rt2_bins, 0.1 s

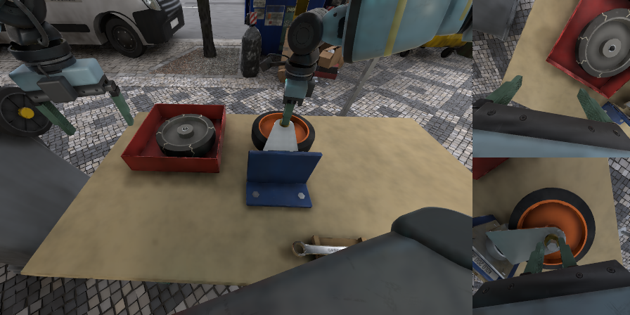R 569 -285 129, 0 0 -100, 86 -51 0, 29. L 584 183 197, 0 1 -100, -1 -100 -1, 110. Base. Camera 214 -22 425, 63 -19 -76, -29 -96 0

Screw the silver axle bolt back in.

0 128 128 128 128 128 170 188 128 128 128 128 128 128 1 128 128 128
